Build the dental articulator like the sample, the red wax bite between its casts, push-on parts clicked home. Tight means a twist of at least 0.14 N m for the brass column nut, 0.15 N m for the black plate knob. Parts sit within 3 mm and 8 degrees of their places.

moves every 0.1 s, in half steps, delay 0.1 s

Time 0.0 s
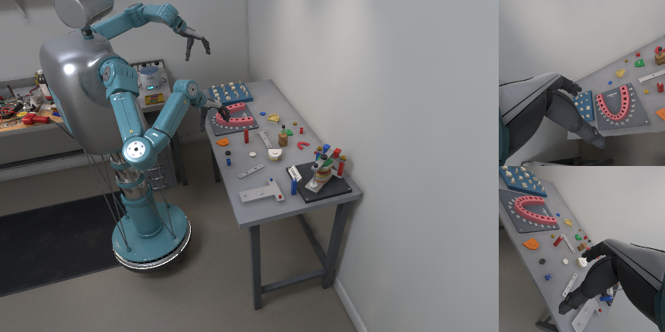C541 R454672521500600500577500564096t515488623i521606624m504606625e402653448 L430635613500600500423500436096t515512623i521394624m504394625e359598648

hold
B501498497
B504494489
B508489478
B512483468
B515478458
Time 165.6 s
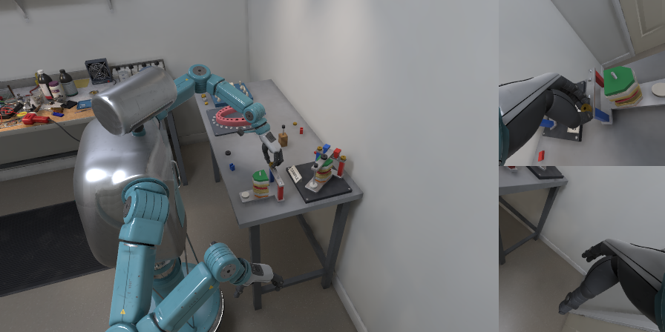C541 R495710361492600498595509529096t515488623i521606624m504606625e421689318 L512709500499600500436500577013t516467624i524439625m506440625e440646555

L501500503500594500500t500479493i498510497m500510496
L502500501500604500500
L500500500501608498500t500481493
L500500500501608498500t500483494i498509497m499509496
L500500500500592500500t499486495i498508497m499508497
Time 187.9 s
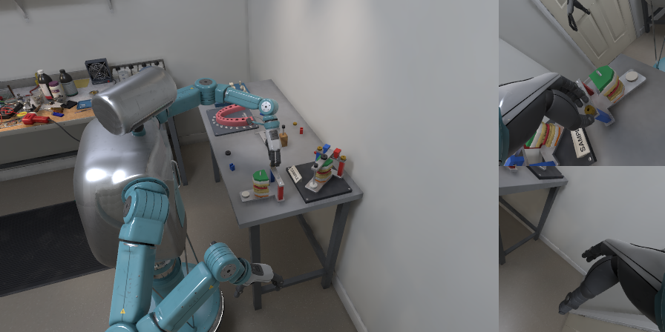C541 R495711361492600498595509529096t515488623i521606624m504606625e421689318 L513706500500600501456499590027t515474624i524432625m506432625e442648553

L498500499498422499500e474446520
L501500498498426499500
L499498497498430499500
L498500499499432502500e504460491
L500500500499432502500
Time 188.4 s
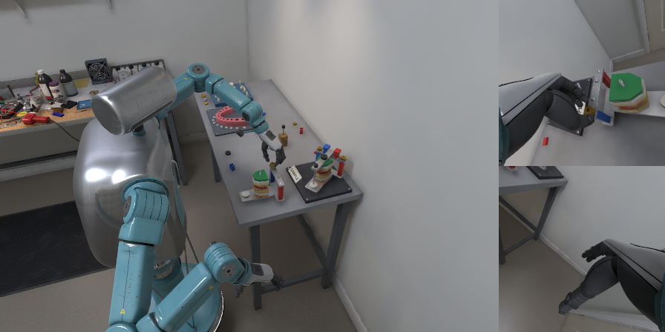C541 R495711361492600498595509529096t515488623i521606624m504606625e421688318 L513706500499600500410499544027t515474624i524432625m506432625e439636555

L501500498500422500500
L503498499501412498500
L503498499501402498500e542502461
L503500499498392499500
L503500499500386500500e562502431
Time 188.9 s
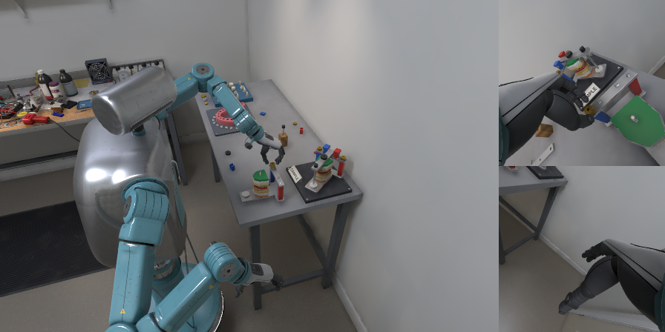C541 R495711361492600498595509529096t515488623i521606624m504606625e421688318 L513706500500600499407500464027t515474624i524432625m506432625e447636547

L503500499500386500500
L501502498502396501500e554512423
L499508497502414501500
L498512499502440501500
L498516499500470500500
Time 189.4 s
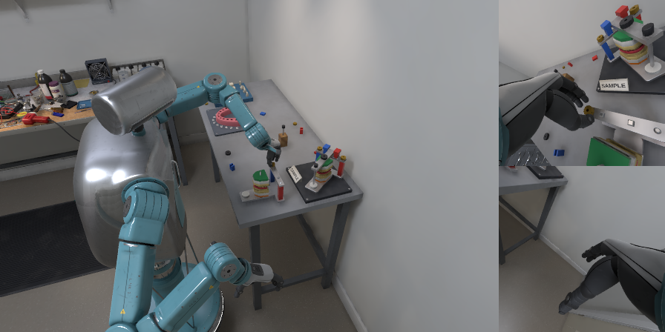C541 R496711361492600498595509529096t515488623i521606624m504606625e421688318 L513707500500600500463500407027t515474624i524432625m506432625e460639530

L500512500500490500500
L500506500
hold
hold
Lt500495500i500505500m500505500
hold
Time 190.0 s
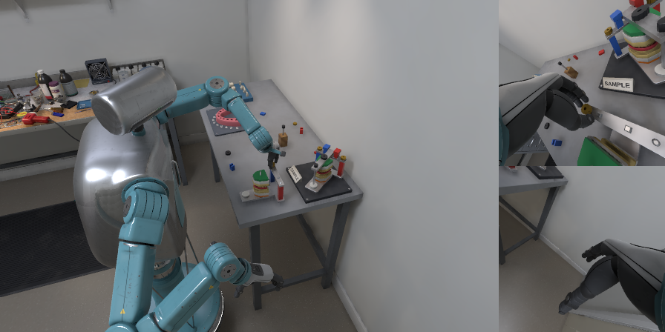C541 R495711361492600498595509529096t515488623i521606624m504606625e421688318 L513709500500600500468500405025t515473624i524433625m506433625e460641529

L500502500i500505500m500505500
Lt500499500i500501500m500501500
Lt501489497i499506498m500505498
L500500500t502476491i498512496m500511495
Li498512496
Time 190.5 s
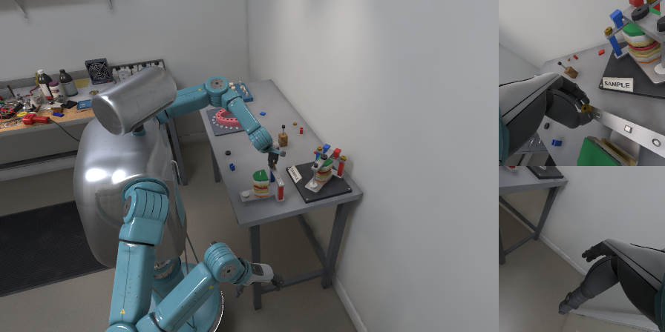C541 R495711361492600498595509529096t515488623i521606624m504606625e421688318 L513709500500600500468500405014t515467623i524438625m506438625e460641529

Lt503476490i498513495m499512494
Lt503478491i498512496m499511495
Lt503480492i498511496m500510496
L499498502500510500500t502482493i498510497m500509496
L499498502500528500500t502483494i498509497m500508497
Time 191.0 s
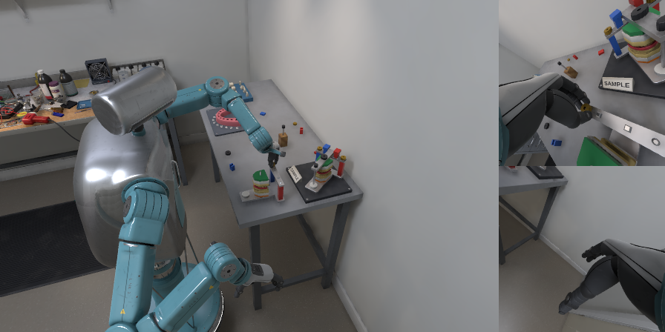C541 R495711361492600498595509529096t515488623i521606624m504606625e421688318 L513709500500600500465500406012t516466623i525439625m506439624e460641530

L501498503500554500500t501485495i498508497m500507497e477480538
L501500503500580500500t501486495i498507497m500506497
L499500502500596500500t501484494i498508497m500507497
L499500502500604500500t501482493e443486574
L499498502499604502500t501477491i498511496m500510496
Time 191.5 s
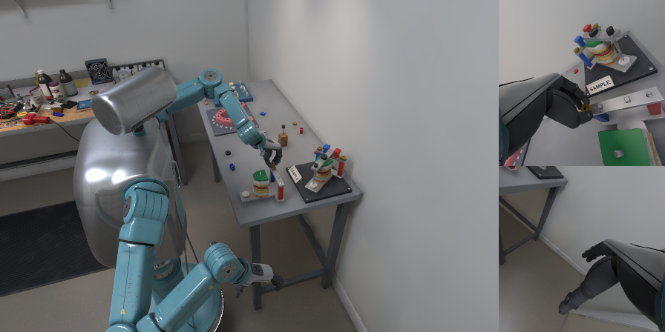C541 R495711361492600498595509529096t515488623i521606624m504606625e421688318 L513709500500600500412500452013t516467623i524439625m506439624e450637544

L499498502499604502500t501475489i498513495m500511495
L502500501498598499500t501475489e453494545
L500500500498586499500
L500500500498576499500t501476490i497512496e483476510
L502500501497568501500t501478491m499511495
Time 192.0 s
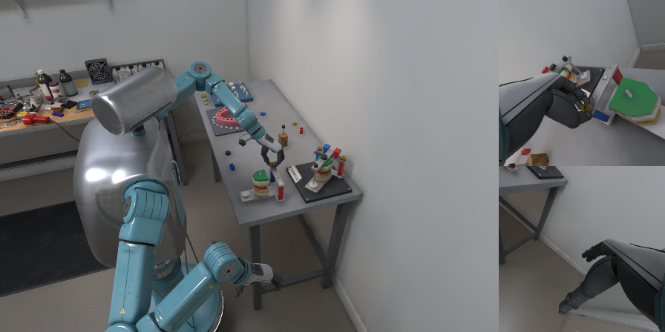C541 R495711361492600498595509529096t515488623i521606624m504606625e421689318 L513710500500600500406500533012t516466623i525439625m506439624e440634554

L502498501500564500500t501479491i497511496m499510495e495512507
L503498499501562498500t501480492m499509496e494554515
L503498499500564500500t500481493i498510496e497580512
L502498501500574500500m500508497e507588499
L500498500500584500500
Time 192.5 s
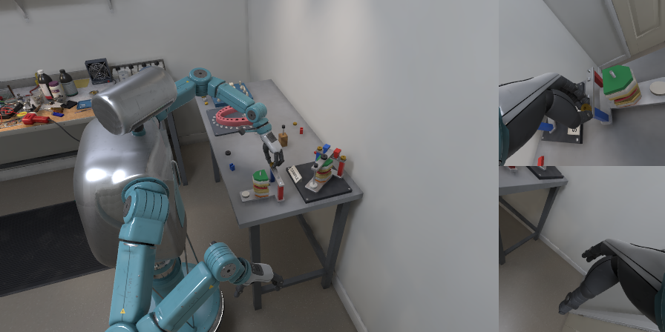C541 R495710361492600498595509529096t515488623i521606624m504606625e421688318 L513709500500600500440499580012t516466623i524439625m505439624e440647555

L500500500500592500500t500480492
L502500501500600500500i498511496m500509496
L501498498500604500500
L501498498500604500500t500479491i498512496m500510495
L501498498501590503500t500478491e565494397
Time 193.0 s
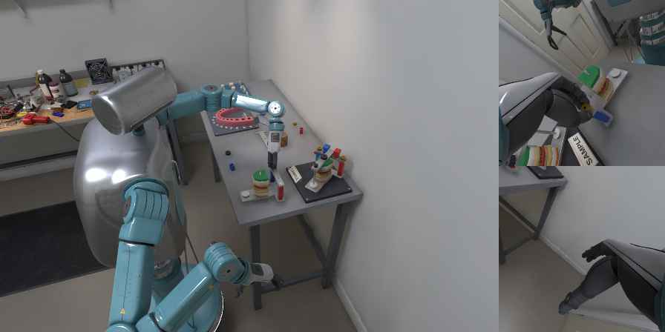C541 R495711361492600498595509529096t515488623i521606624m504606625e421688318 L514710501501600499524500597012t516466623i524439625m505439624e455655538

L499498497502570501500
L499498497502544501500
hold
hold
Lt499479492m500509496
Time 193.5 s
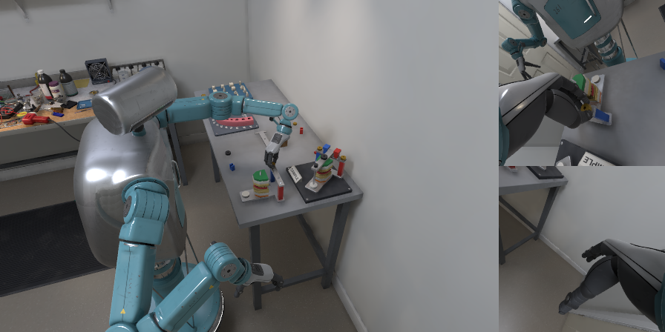C541 R496711361492600498595509529096t515488623i521606624m504606625e421688318 L514710500500600499555501583012t516466623i524439625m505439624e462654525

Lt499482494i498510497m500508497
Lt500492498i499504499m500503499
L499496497t501500500i500499500m500499500
Lt500500499i500498500
Lt500501500i500498500m500498500
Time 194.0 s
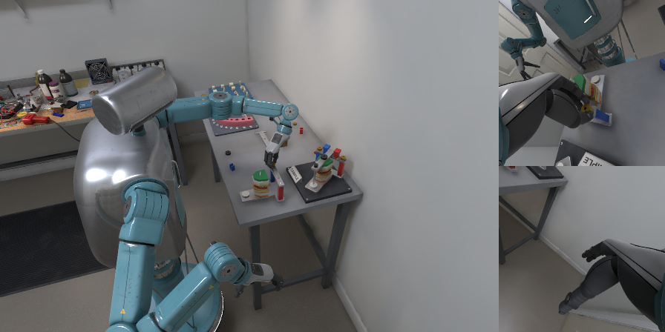C541 R496711361492600498595509529096t515488623i521606624m504606625e421689318 L514709500500600500555500583016t516469624i524438625m505438624e462654525

L500494500500498500500t500501499i500498500m500498500
L500490500500492500500t500502500i500497500m500497500
L500488500500474500500t500501499i500498500e484488537
L497490501502454501500t500502500m500498500
L497494503502432501500t499502500i500499500m500498500
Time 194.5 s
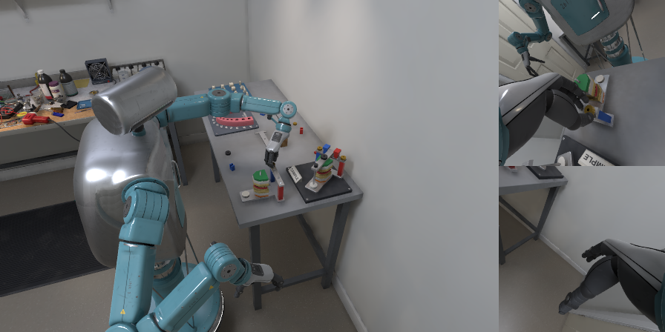C541 R496711361492600498595509529096t515488623i521606624m504606625e421688318 L514707500500600500539500592021t516471623i524435625m505435624e458652533

L499496502500412500500t499503501i500498500m501498500
L499498502498402499500m501498501e432488591
L500498500498400499500
L498500499498404499500
L499500497499412497500e455454540
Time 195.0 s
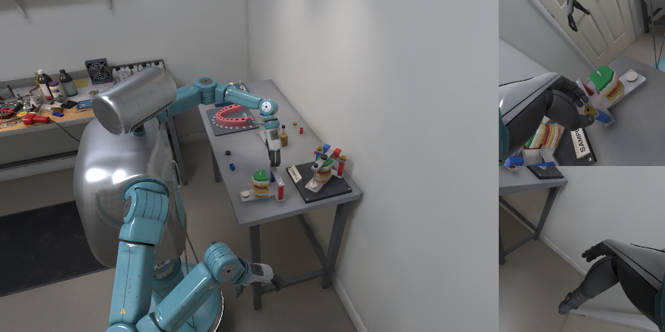C541 R495711361492600498595509529096t515488623i521606624m504606625e421689318 L513706500499600501457499590027t515474624i524433625m506432625e442648553

L498500499498418499500
L500498500498426499500e484442508
L499500497498432499500e493460501
L499500497499430502500e497498503
L500500500499422502500e504528500
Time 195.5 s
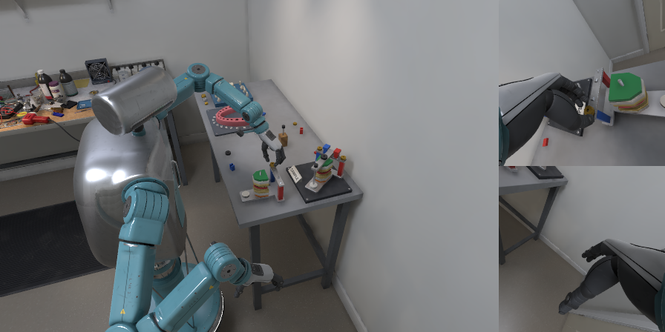C541 R495711361491600498595509529096t515488623i521606624m504606625e421689318 L513707500499600500410499544027t515474624i524433625m506432625e438638556

L502500501500414500500
L503498499501408498500
L503498499501402498500
L503500499501400498500
L503502499501402498500e559504436
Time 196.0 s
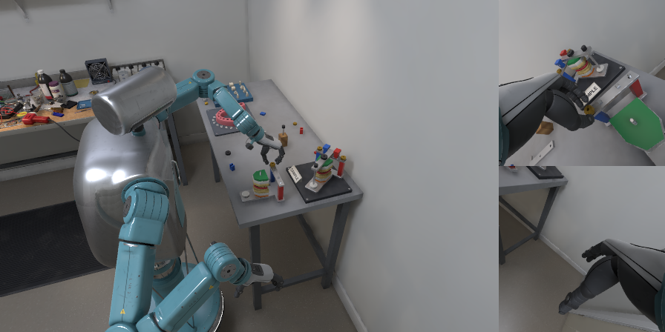C541 R495711361492600498595509529096t515488623i521606624m504606625e421688318 L513706500500600500407500463027t515474624i524433625m506432625e447643549

L503504499500412500500
L501508498500428500500e540500445
L498512499500456500500e527500461
L498514499502482501500
L499512502
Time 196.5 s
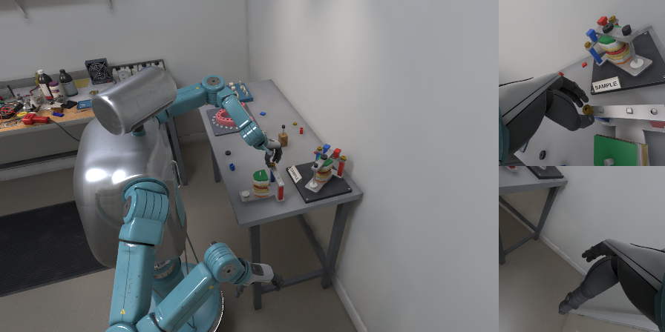C541 R495711361491600498595509529096t515488623i521606624m504606625e421689318 L513709499500600500439500421027t515474624i524433625m506432625e456644537

hold
L500500500500500500500
hold
Lt500498501i500501501m500503500
Lt500496501i500504501m500505500
L501500503t500495500m500505500
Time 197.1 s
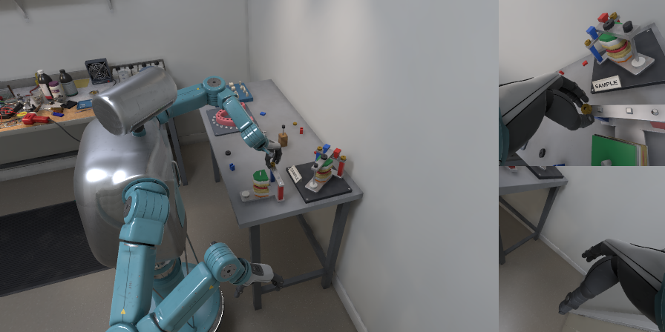C541 R495711361492600498595509529096t515488623i521606624m504606625e421689318 L513709500500600500439500421023t515473625i524434626m506435625e456644537

Lt500494500i500507500m500505500
L502500501500502500500t500497499i500503499m500501499
L500500500500518500500t500491497i499505498m500504498
L500500500500542500500t501486495i499506497m500506497
L500500500500572500500t501485495i499507498m499507497e461488551
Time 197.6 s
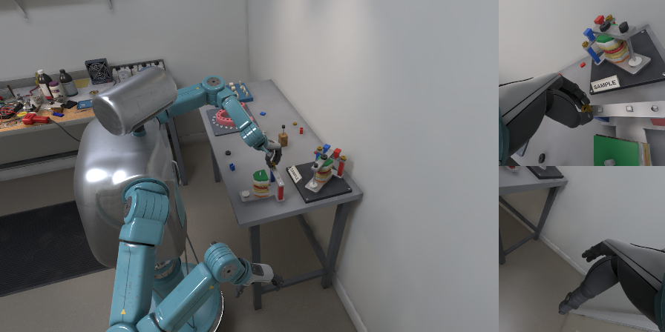C541 R496711361492600498595509529096t515488623i521606624m504606625e421689318 L513709500500600500428500431014t516468624i524439625m507438625e454644540

L499500502500594500500
L499498502498604499500t501485495i498507498m500507497
L499500502497606501500t501483494i498508497m500508497e442490556
L499500502500596500500t501481494i498509497m500509497
L500500500500584500500e474478520
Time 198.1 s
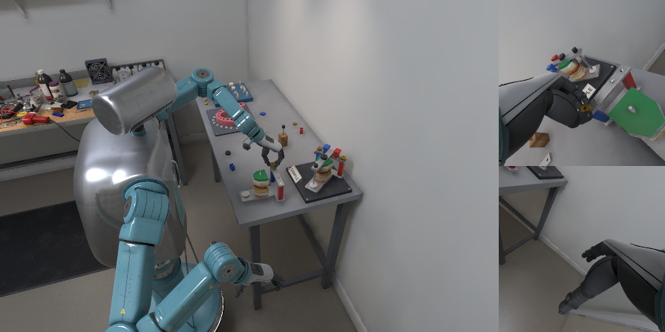C541 R495711361492600498595509529096t515488623i521606624m504606625e421688318 L513709500500600501401500512013t516467624i524439625m506439625e440641554

L502500501499578502500
L501500503497572501500m500509496
L502500501498568499500
L502500501501566498500e504548500
L502498501501564498500
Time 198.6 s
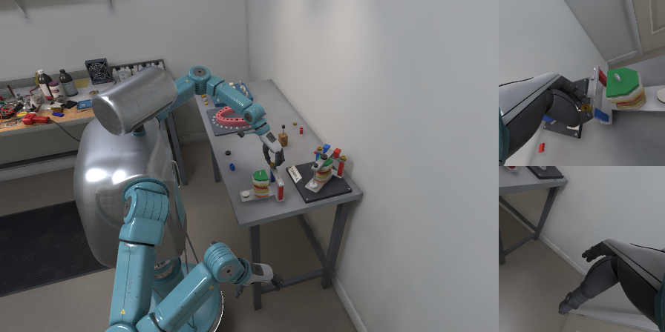C541 R495710361492600498595509529096t515488623i521606624m504606625e421688318 L513709500500600500428500569013t516467624i524439625m506439625e439644556

L500498500500558500500
L501498498500536500500
L501498498500514500500
hold
hold
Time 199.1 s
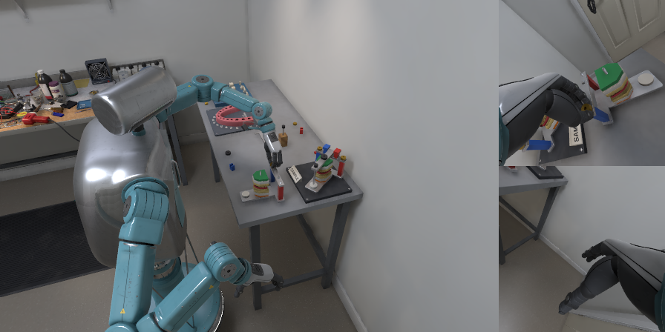C541 R495711361492600498595509529096t515488623i521606624m504606625e421688318 L513709500500600500449500586013t517467624i524439625m506439625e441649554

L501500498500518500500t499482493
L501500498500536500500
L501500498500544500500
L501500498500540500500
L499498497500526500500
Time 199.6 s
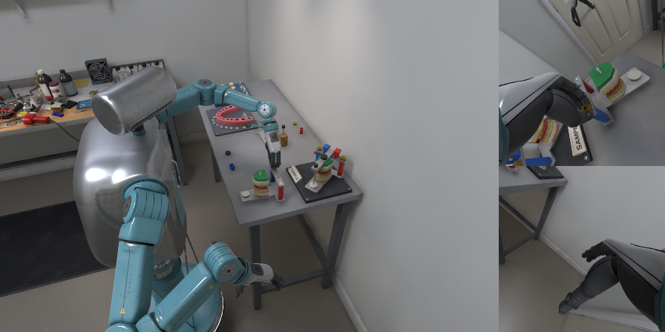C541 R495711361492600498595509529096t515488623i521606624m504606625e421688318 L514710500500600500474500597013t517467624i524439625m506440625e445652550

Lt497481493m500507497
hold
L499500497500502500500
hold
hold
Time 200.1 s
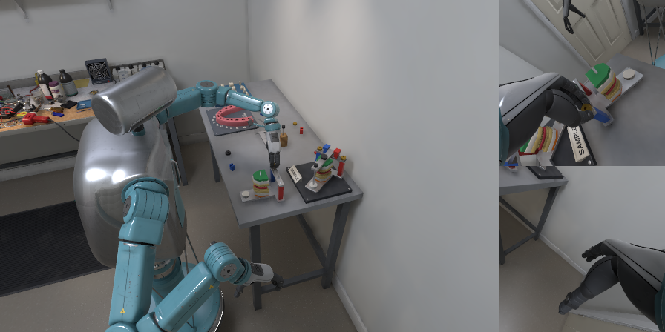C541 R495711361492600498595509529096t515488623i521606624m504606625e421688318 L514709500500600500479500598013t517467624i524439625m506440625e446653549

L501500498500518500500
L501500498500536500500
L501500498500544500500
L499500497500540500500t496481493
L499500497500526500500
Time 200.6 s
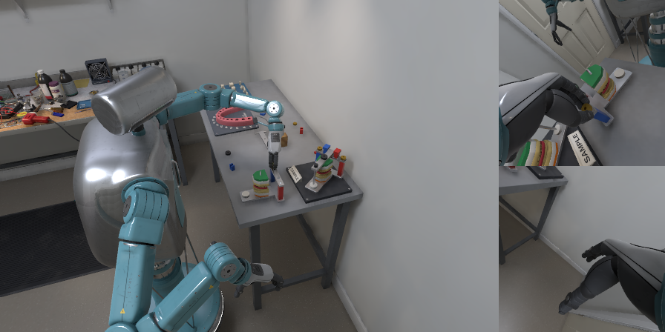C541 R495711361492600498595509529096t515488623i521606624m504606625e421688318 L514710500500600499505501600013t518467624i524439625m506440625e451655543

hold
hold
L499500497502524501500
L499500497502542501500t494481493
L501500498500532500500
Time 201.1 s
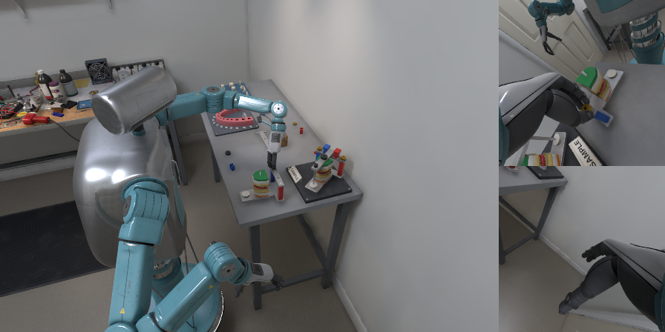C541 R495711361492600498595509529096t515488623i521606624m504606625e421688318 L514709500500600500524500597013t518467624i524439625m506439625e455655538

hold
Li499506498
hold
Lt495486495i499504498m500507497
L500498500t498495498i500502499m500502499
Lt500501500i500499500m500499500
Lt500501500i500499500m500499500
L500498500t500501500i500498500m500498500
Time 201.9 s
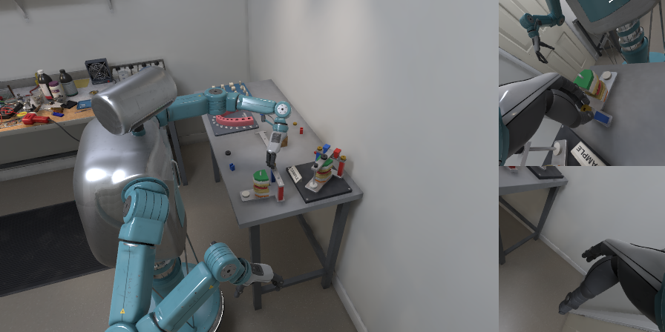C541 R495711361492600498595509529096t515488623i521606624m504606625e421688318 L514709500500600499529501596016t518469624i524439625m507437625e456655536

Lt499502500i500498500m500498500
Lt499503500i500496500m500497500
L500496500t499503500i500497500
L500488500
L500474500t499501500i500498501e501480503
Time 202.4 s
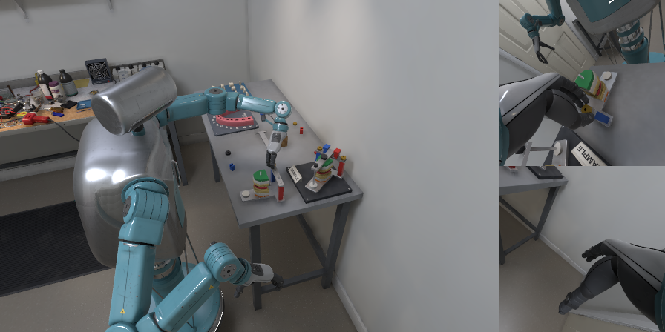C541 R495711361492600498595509529096t515488623i521606624m504606625e421688318 L514708500500600500529500596023t517472624i524435625m507434625e456654536

L500462500t499501500
L500456500t499501500
L500458500
L500472500
Lt499500500
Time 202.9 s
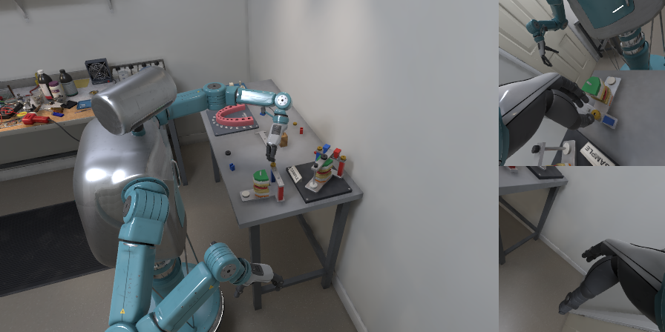C541 R495711361492600498595509529096t515488623i521606624m504606625e421688318 L514698500500600500529500596025t516473624i524434626m507433625e456649537

Li500499500
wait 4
L500502500
hold
hold
hold
B502504496
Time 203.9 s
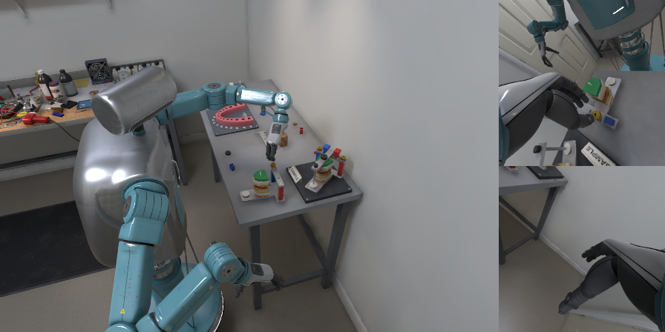C541 R495711361492600498595509529096t515488623i521606624m504606625e421688318 L514698500500600500529500596025t515473624i524433626m507433625e456649537

B507514487
B513528473
B519540461
B524547454
B526549452
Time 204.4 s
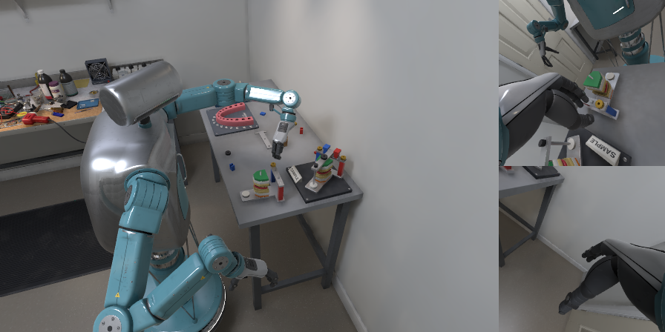C541 R490710368492600499598509518096t515488623i521606624m504606625e412688333 L523698504500600500539500592025t515473624i524433626m507433625e470649547

B524546454
B520539461
B513528472
B506513486
hold
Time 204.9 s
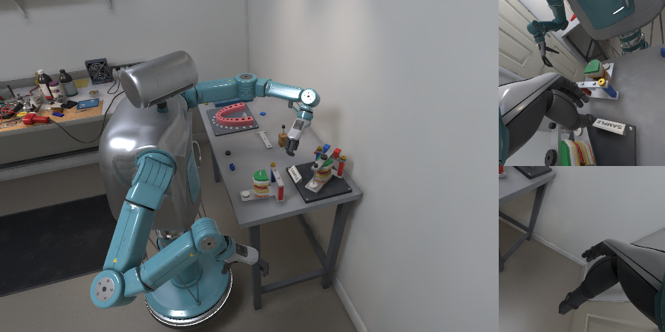C541 R486710376491600499599509505096t515488623i521606624m504606625e403688351 L536699507500600499550501586025t515473624i524433626m507433625e488649556

hold
hold
hold
hold
hold
